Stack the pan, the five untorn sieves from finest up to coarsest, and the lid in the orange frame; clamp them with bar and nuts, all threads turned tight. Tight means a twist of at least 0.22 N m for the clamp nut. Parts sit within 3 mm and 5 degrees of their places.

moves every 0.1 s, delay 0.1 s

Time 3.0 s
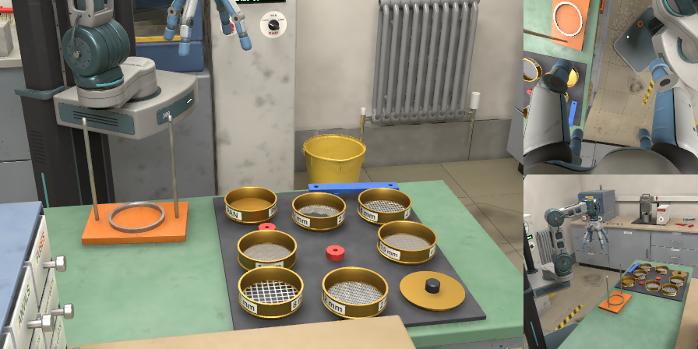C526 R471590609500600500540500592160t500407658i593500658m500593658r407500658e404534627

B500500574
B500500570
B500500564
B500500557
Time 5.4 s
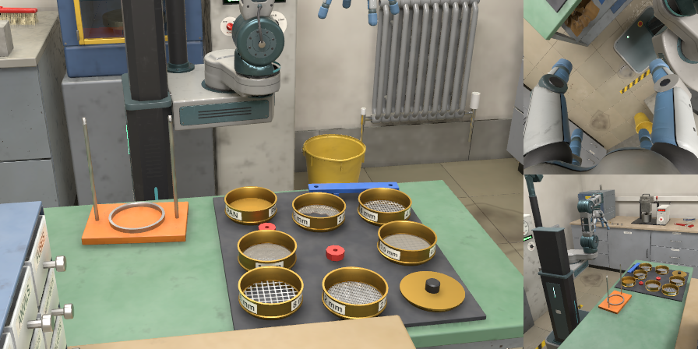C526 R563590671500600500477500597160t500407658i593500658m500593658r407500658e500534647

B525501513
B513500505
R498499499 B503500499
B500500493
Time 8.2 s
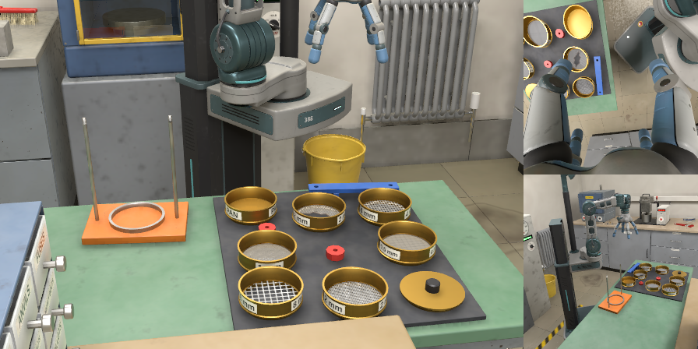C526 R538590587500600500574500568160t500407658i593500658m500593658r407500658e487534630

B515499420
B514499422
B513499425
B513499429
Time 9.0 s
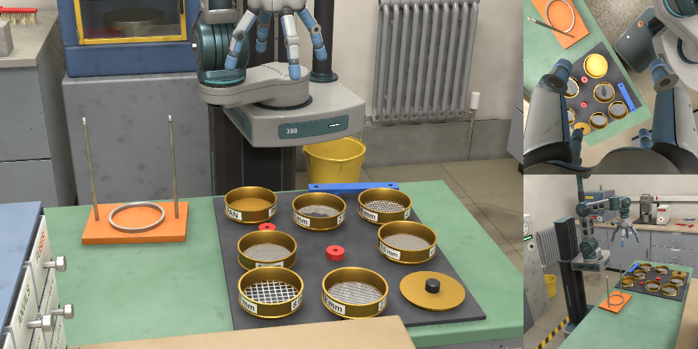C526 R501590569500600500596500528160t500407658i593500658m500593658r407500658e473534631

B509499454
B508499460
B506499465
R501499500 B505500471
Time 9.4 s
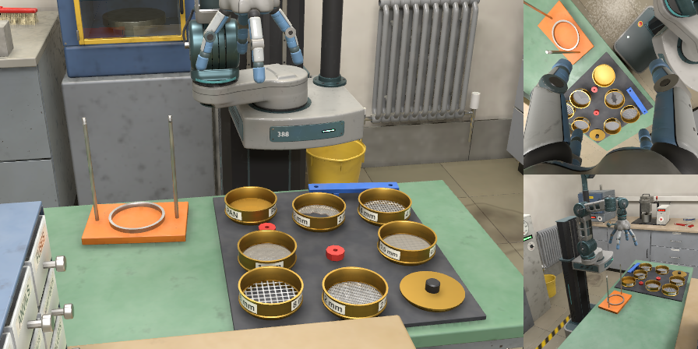C526 R491590567500600500599500517160t500407658i593500658m500593658r407500658e471534631

B504500477
B503500483
R501500500 B502500489
hold
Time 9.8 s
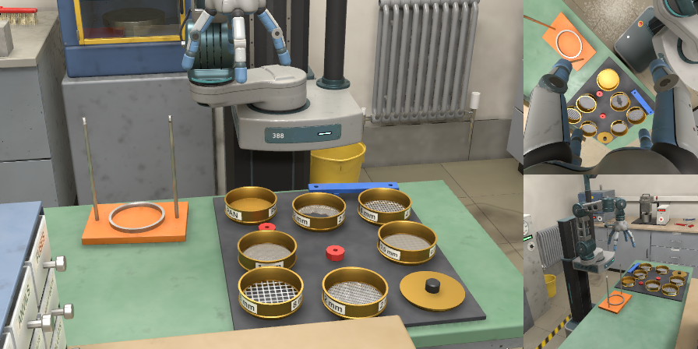C526 R485590567500600500599500511160t500407658i593500658m500593658r407500658e469534632

hold
R500500500
hold
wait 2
Re501500505
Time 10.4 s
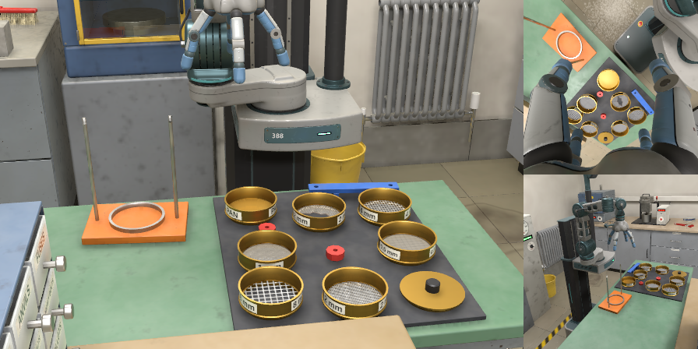C526 R485590567500600500599500510160t500407658i593500658m500593658r407500658e469534632

hold
Re499501508
hold
Re499501507
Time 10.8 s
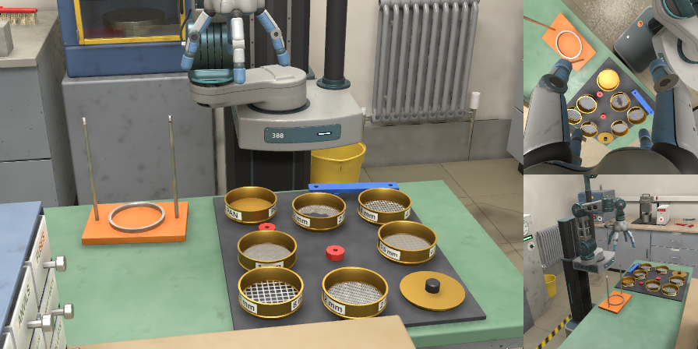C526 R485590567500600500599500510160t500407658i593500658m500593658r407500658e469534634

hold
R501501500500501500500t500507500i493500500m500493500r507500500
R501510498500505500500t500512500i488500500m500488500r512500500
R502522496500510500500t500511500i489500500m500489500r511500500e504504502
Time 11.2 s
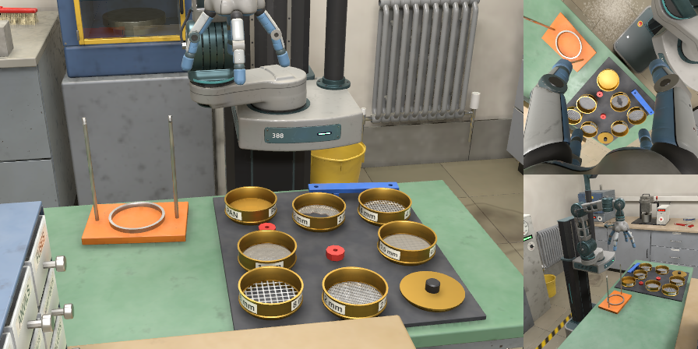C526 R485591567500600500600500509159t500411658i589500658m500589658r411500658e469534636

R504533493499514501500t500507500i493500500m500493500r507500500
R506541492499518501500t500506501i491500502m500491502r509500502
R506548491500521500500t500503500i496500500m500496500r504500500
R506553490500522500500t500504501i494500501m500494501r506500501
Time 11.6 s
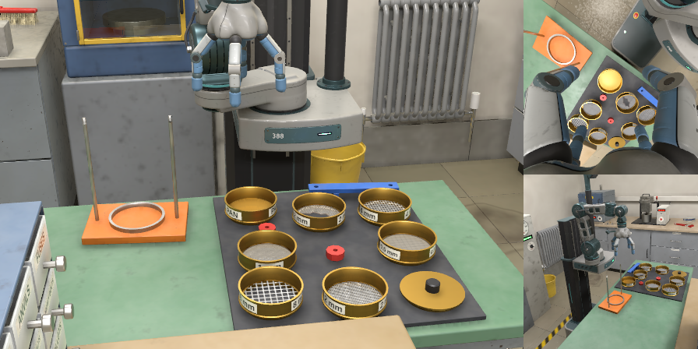C526 R487603564500600500600500491139t500421658i579500658m500579658r421500658e470535635

R507555490500523500500t500512501i481500501m500481501r519500501
R507555491499523500500t500502500i497500500m500497500r503500500
R506554492499523500500t500508500i488500500m500488500r512500500
R506552492499522500500t500493499i511500498m500511498r489500498
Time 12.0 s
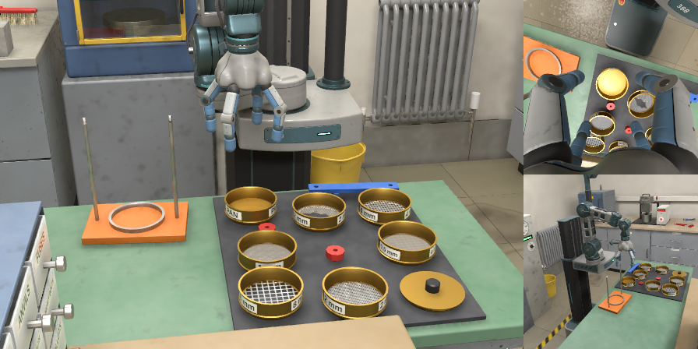C526 R489626560500600501591500459117t500430659i566500660m500566660r434500660e473534625

R505547494499517500500t500493499
R504540496499512500500
R502531498
R501522499499502499500
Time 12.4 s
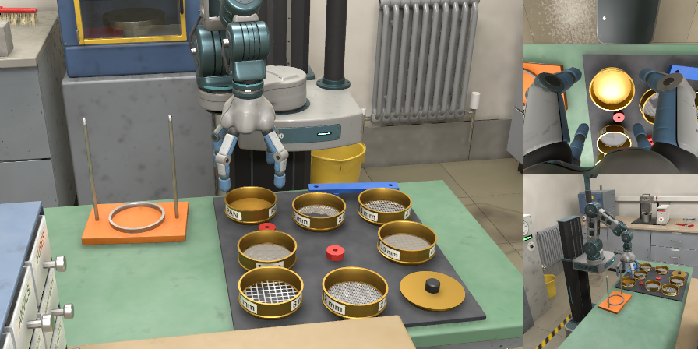C526 R491645558499600501578501438133t500423658i575500658m500575658r425500658e477534611

R501511499
hold
R500500500
hold
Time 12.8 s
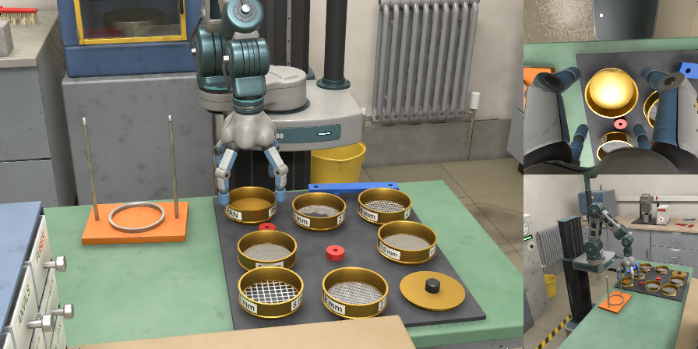C526 R491651557500600500577500437135t500423658i577500658m500577658r423500658e478535607

hold
R501504500t500504500i496500500m500496500r504500500
R501511500e500504492
R501517501i496500500m500496500r504500500e500506488
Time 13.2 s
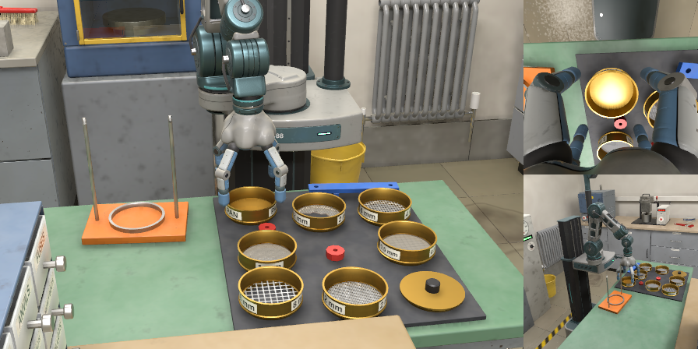C526 R491653557500600500577500437131t500425658i575500658m500575658r425500658e479536605

R500519501t500504500i496500500m500496500r504500500e501507487
R500518501i496500500m500496500r504500500e502506487
R500516501t500504500i496500500m500496500r504500500e502506489
R500510501t500504500i496500500m500496500r504500500
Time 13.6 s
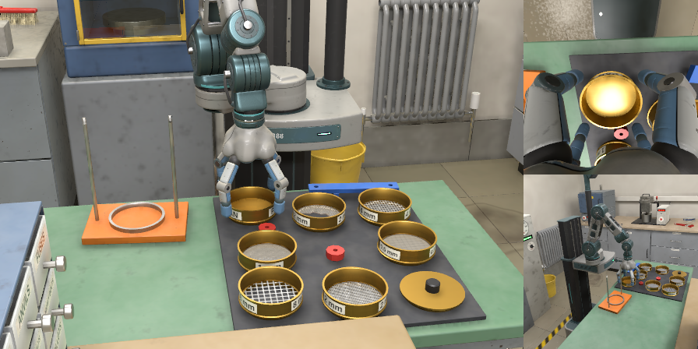C526 R491659558500600500577500437123t500429658i571500658m500571658r429500658e479538601

Rt500504500i496500500m500496500r504500500
Rt500504500i496500500m500496500r504500500
Rt500504500i496500500m500496500r504500500
Rt500504500i496500500m500496500r504500500
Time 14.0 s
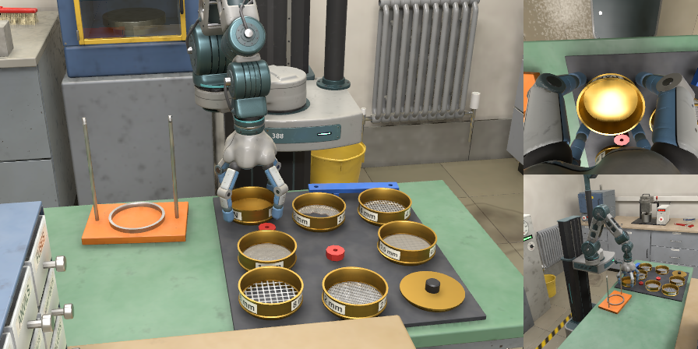C526 R491662558500600500577500437109t500436658i565500658m500565658r435500658e479539599

Rt500504500i496500500m500496500r504500500
Rt500504500i495500500m500495500r505500500
Rt500504500i495500500m500495500r505500500
Rt500499500i495500500m500500499r505500500
Rt500503500i494500500m500494500r506500500
Rt500510499i485500499m500484499r515500499
Rt500517498i476500497m500475497r524500497
Ri475500496m500475497r525500496
Ri475500496r525500496
hold
R500497500
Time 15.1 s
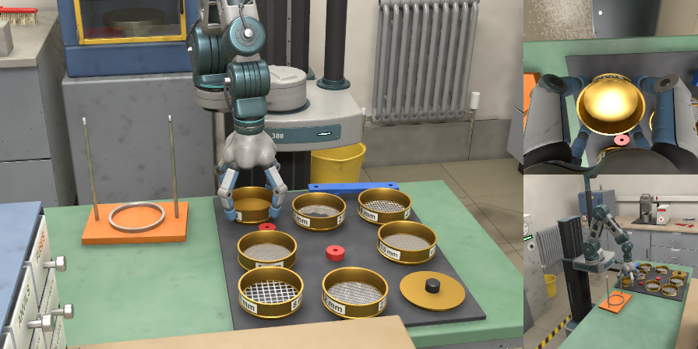C526 R491662558500600500577500437100t500441657i560500658m500560658r440500658e479539599

R500488500
R500476499
R499465500
R497456499
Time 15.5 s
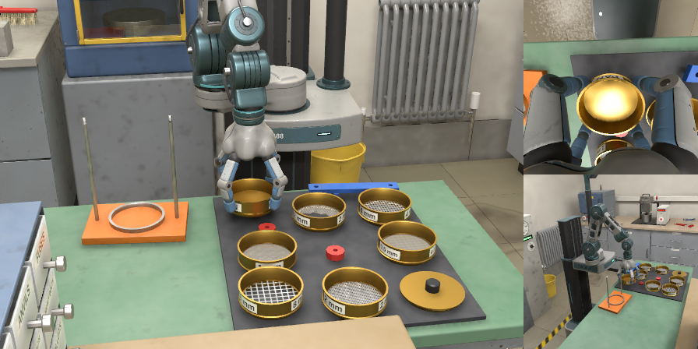C526 R491655558500600500577500437100t500441657i560500658m500560658r440500658e478537603

R494450499
R492447499501501500500
R489446499
R488446498500501500500
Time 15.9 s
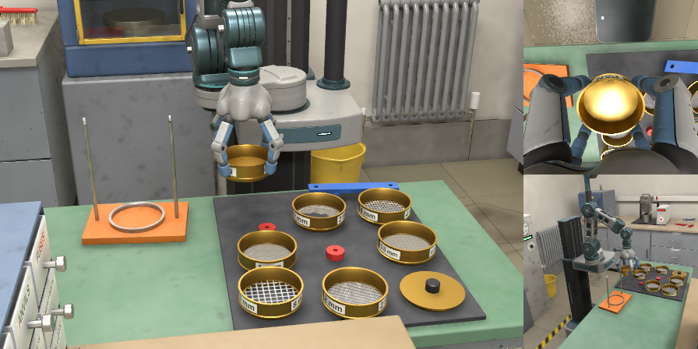C526 R488632557500600500577499436100t500441657i560500658m500560658r440500658e473534620

R486446498500501501500
R484446497501501501500
R480448496501501500500
R475452496501502500500
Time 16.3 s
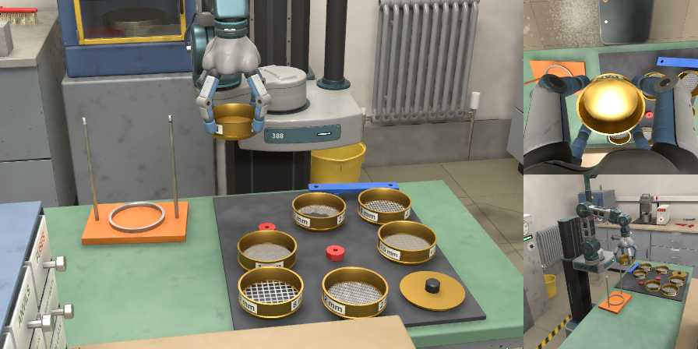C526 R483612557500600500576500435100t500441657i560500658m500560658r440500658e472534627

R466458495
R459465494
R452475492500501500500
R448485492
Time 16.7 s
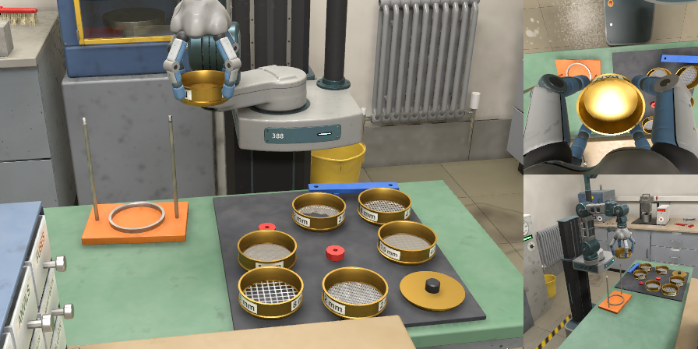C526 R468596555500600500575500434100t500441657i560500658m500560658r440500658e472534627

R446493492
R446500492500501501500
R448510492e482504485
R454522493
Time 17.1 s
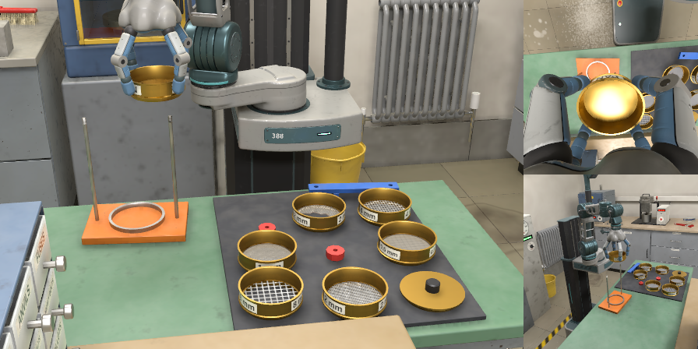C526 R446594551501600500574500433100t500441657i560500658m500560658r440500658e468534621

R468537495
R482549497
R494554498
R499555500
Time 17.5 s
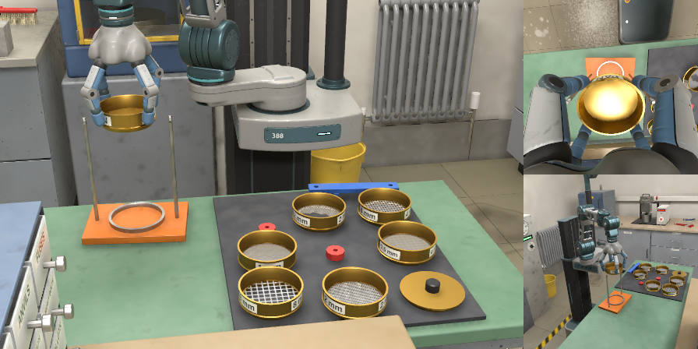C526 R434610550500600501574500433100t500441657i560500658m500560658r440500658e461536616

R501556500
R501556500
R500555500
R500553501
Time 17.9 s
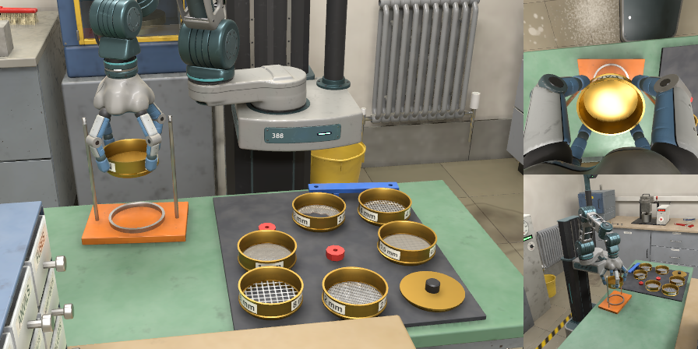C526 R434636549500600500574500433100t500441657i560500658m500560658r440500658e458539609

R501547501
R501540501
R501530500
R500521500
